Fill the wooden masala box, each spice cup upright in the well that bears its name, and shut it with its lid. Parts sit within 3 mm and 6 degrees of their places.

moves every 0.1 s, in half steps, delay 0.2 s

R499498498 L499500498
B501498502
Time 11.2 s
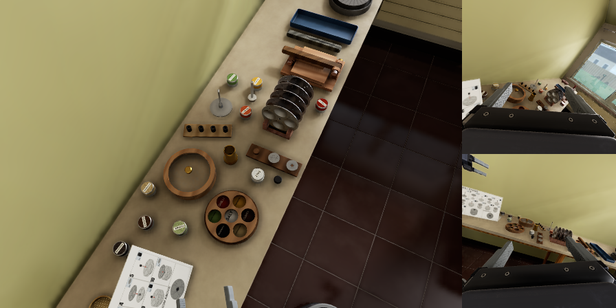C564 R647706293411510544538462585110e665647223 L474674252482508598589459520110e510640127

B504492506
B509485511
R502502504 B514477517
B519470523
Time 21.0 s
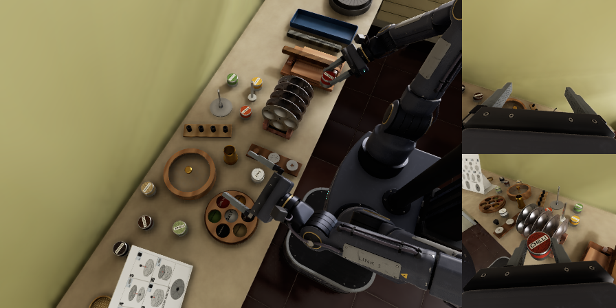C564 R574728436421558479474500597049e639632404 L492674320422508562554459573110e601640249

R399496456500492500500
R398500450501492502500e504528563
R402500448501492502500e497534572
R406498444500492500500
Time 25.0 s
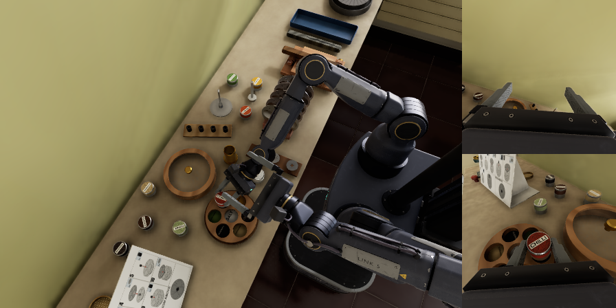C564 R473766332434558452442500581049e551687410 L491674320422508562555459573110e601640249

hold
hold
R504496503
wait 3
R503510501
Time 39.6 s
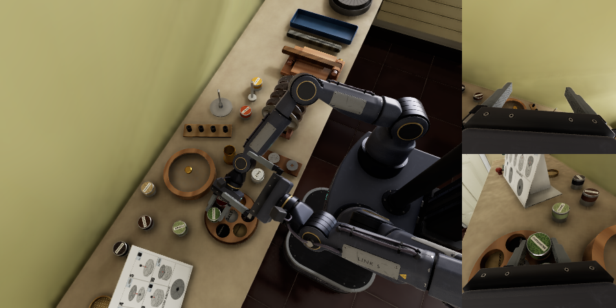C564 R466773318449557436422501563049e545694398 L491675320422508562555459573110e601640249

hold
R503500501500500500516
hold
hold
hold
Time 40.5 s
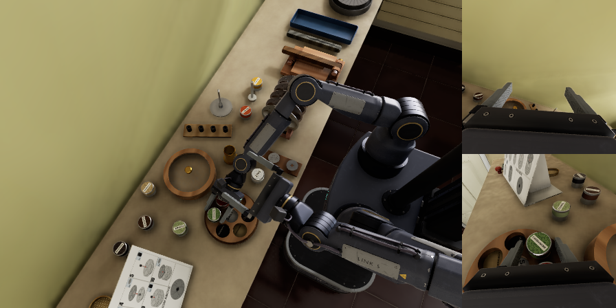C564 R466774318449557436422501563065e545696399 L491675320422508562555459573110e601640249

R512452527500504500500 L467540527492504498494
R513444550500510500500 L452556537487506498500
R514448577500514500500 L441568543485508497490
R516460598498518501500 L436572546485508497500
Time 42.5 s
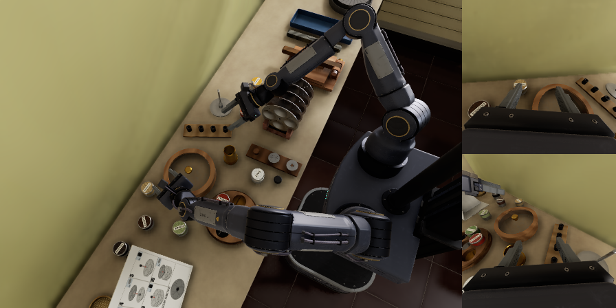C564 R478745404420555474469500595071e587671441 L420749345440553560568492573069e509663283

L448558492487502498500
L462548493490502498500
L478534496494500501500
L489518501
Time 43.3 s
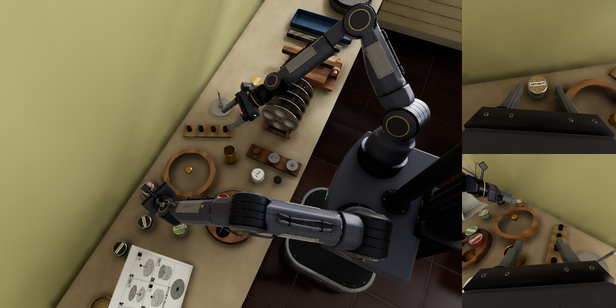C564 R478745403420554474469500595071e587671441 L405767343443561555569500572066e499684297

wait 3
R502500499 L504496498
hold
L504496498
R502498499
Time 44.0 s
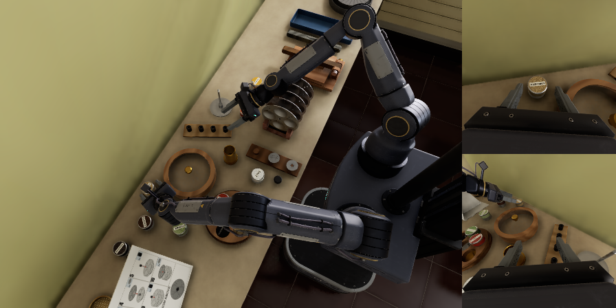C564 R478745403420554474469500595071e587671441 L405767343443561555569500572066e499683297

hold
L501500502
L489516508
L477534517
L476542519
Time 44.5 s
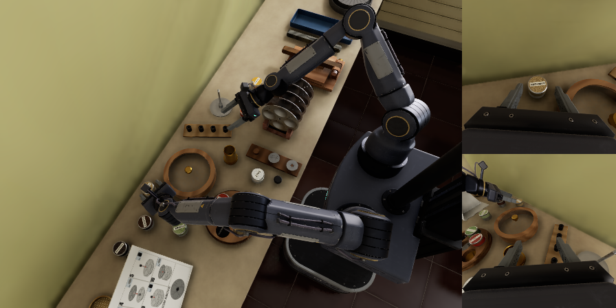C564 R478745403420554474469500595071e587671441 L405767343443561555569500572066e500683297

L483532516
L493518508
hold
hold
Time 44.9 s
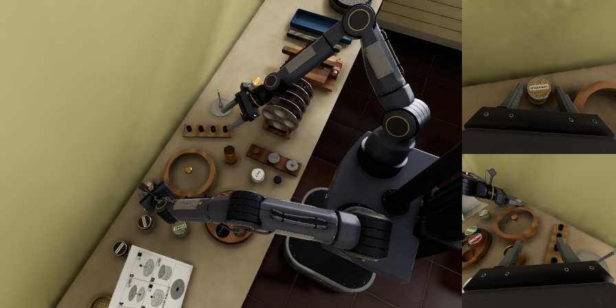C564 R478745403420554474469500595071e587671441 L400775347443562555569500572066e497694302

L504496498500500500476
hold
L503498501
hold
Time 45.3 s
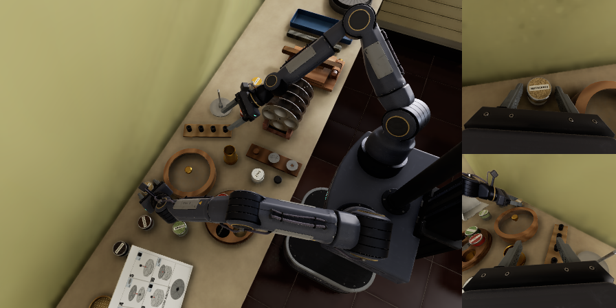C564 R478745403420554474469500595071e587671441 L400775347443562555569500572066e497695302

hold
hold
hold
hold
hold
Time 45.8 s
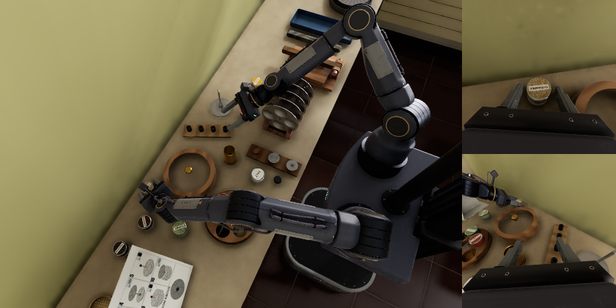C564 R478745403420554474469500595071e587671441 L400775347443562555569500572066e497695302

hold
hold
hold
L504478498500502500490
L509456495500504500500
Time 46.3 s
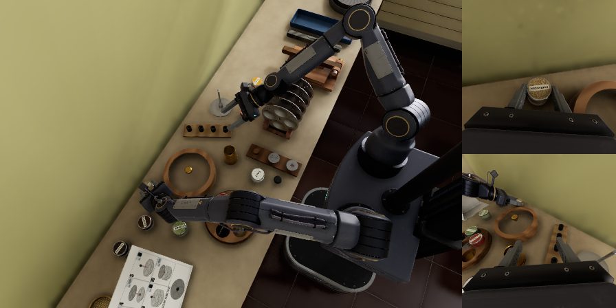C564 R478745403420554474469500595071e587671441 L400775347443562555569500572049e497695302

L520432487500510500500
L537422476500516500500
L558430460500520500500
L575448449500522500500
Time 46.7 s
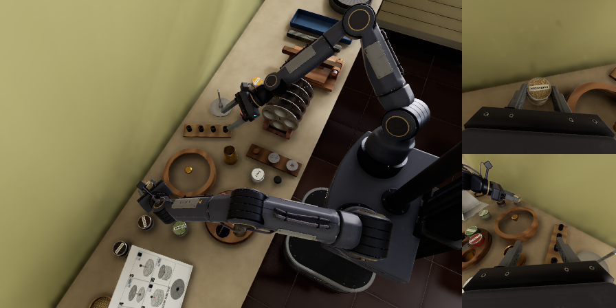C564 R478745403420554474469500595071e587671441 L402765345446562557573500568048e498688301

L586468440500524500500
L591486438500524500500
L596494437502524499500
L599498440502524499500
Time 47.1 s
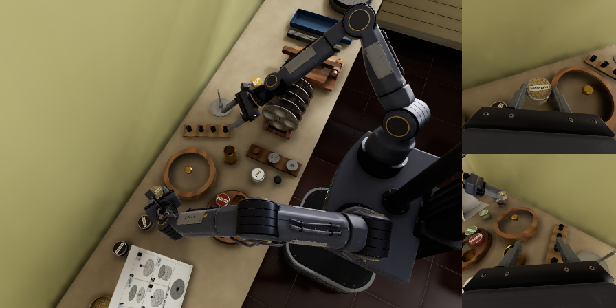C564 R478745403420554474469500595071e587671441 L420756332457562566584501554048e506669286

L601498446500522500500
L602500450500522500500
L607500454500524500500
L607500459500522500500
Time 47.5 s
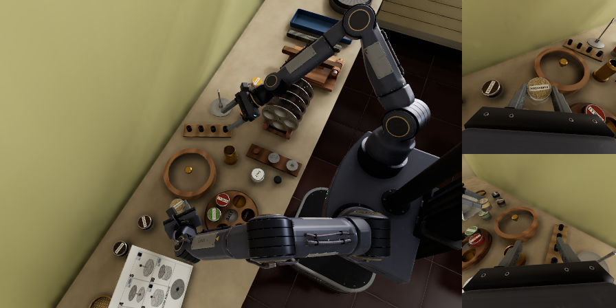C564 R478745403420554474469500595071e587671441 L439756322467562572591500541048e510663278

L609498462500522500500
L610498464502522499500
L609502467502522499500
L607506470499522498500
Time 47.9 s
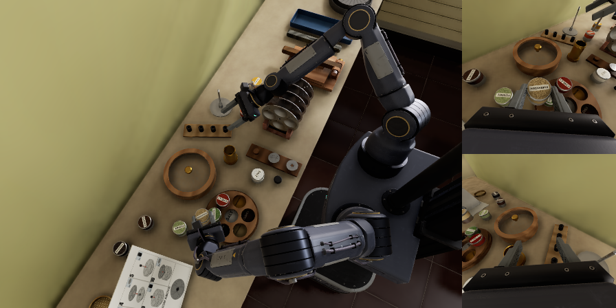C564 R478745403420554474469500595071e587671441 L461756313479562576596501527048e518656270

L599514474499520498500
L590522477500518500500
L567532480500516500500
L544536488500512500500
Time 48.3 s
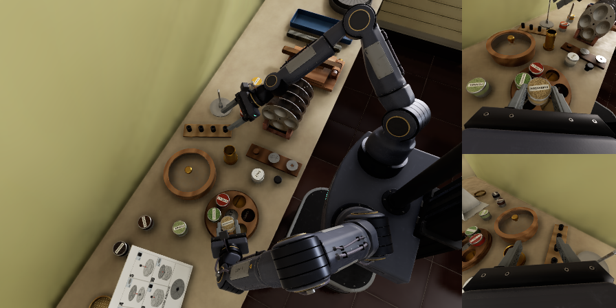C564 R478745403420554474469500595071e587671441 L482758307490562578599500512048e523652265

L522530499
L507520505
L502510508
L501504506
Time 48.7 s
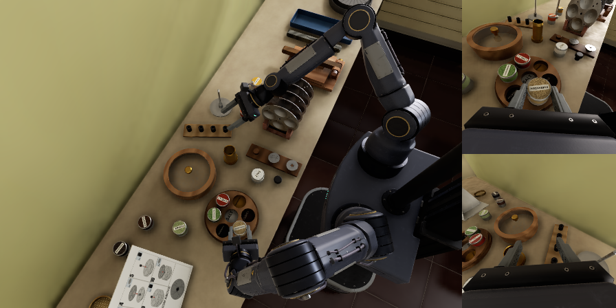C564 R478745403420554474469500595071e587671441 L490765305496562579600500505048e521655263

hold
hold
hold
L500510500
L500522500
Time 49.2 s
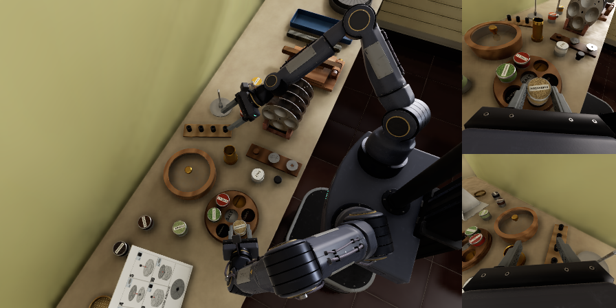C564 R478745403420554474469500595071e587671441 L490766306496562579600500505048e520656263

L500524500
L503520501
L503518501
L503518501
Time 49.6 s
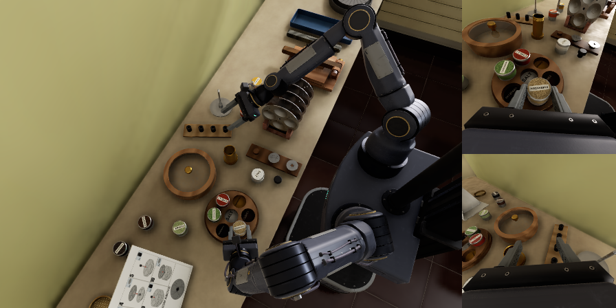C564 R478745403420554474469500595071e587671441 L490770306496562579600500505048e517659262

L502512499
hold
hold
L502498499500500500500
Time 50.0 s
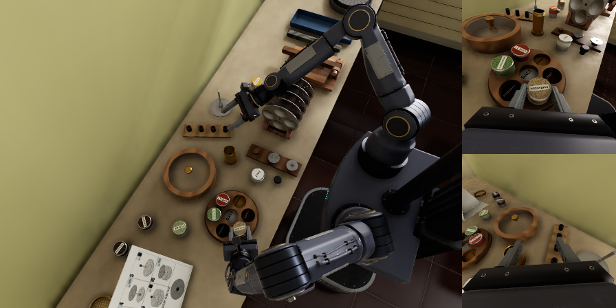C564 R478745403420554474469500595071e587671441 L490774306496561579600500505048e515663262

hold
hold
hold
L503498501500500500516
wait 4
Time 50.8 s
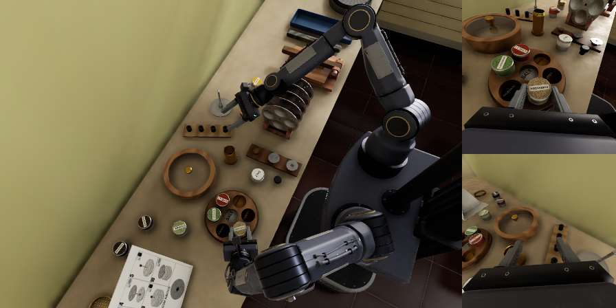C564 R478745403420554474469500595071e587671441 L490774306496561579600500505050e515662262

hold
L501494497
L502480490
L505468493
L512464514498504501500
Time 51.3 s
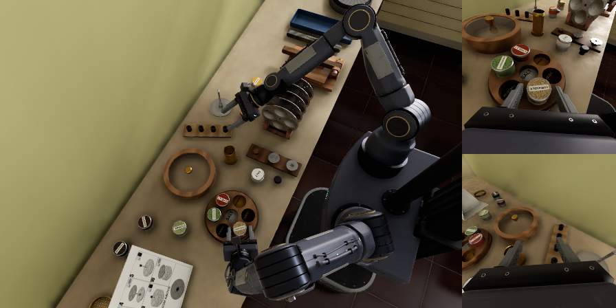C564 R478745403420554474469500595071e587671441 L490773306496561579600500505064e515662262

L520468542498508501500
L528480569500510500500
L533492587500510500500
L535498595500512500500
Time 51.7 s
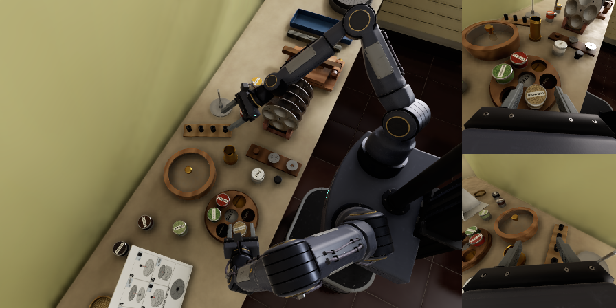C564 R478745403420554474469500595071e587671441 L492767309498562578600500503064e519656264

L534498593500512500500
L535498595500512500500
L535498590500510500500
L533498587502510499500
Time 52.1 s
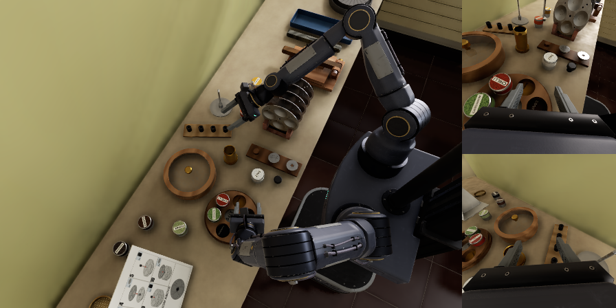C564 R478745403420554474469500595071e587671441 L499766329505562578600500494064e518655270

L529498575502508499500
L522498558500506500500
L516500539501504502500
L509504520
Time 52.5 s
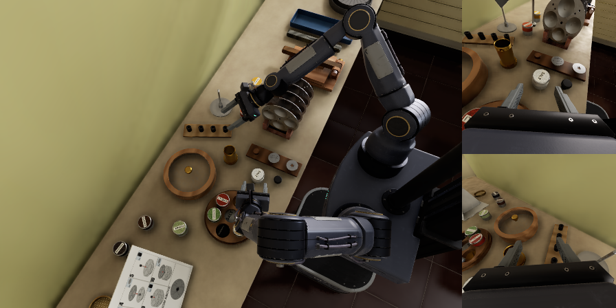C564 R478745403420554474469500595071e587671441 L506766349511562578599499486064e515657279

L503508510500502500500
hold
hold
hold
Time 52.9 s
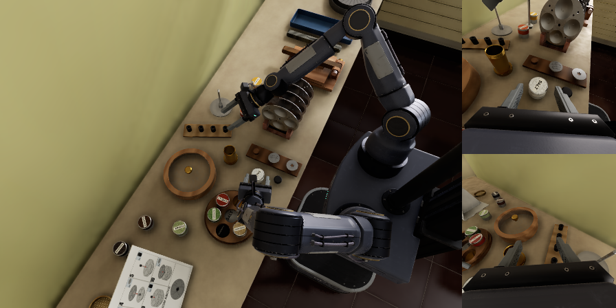C564 R478745403420554474469500595071e587671441 L507767353512562578599500485064e513658281

L503518514
L504536529
L504540529
L505534522
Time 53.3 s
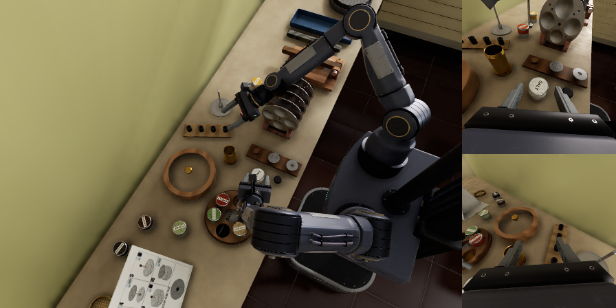C564 R478745403420554474469500595071e587671441 L507768354513562578599500484064e512660282

L504520512
hold
L502498499
L502498499500498500478
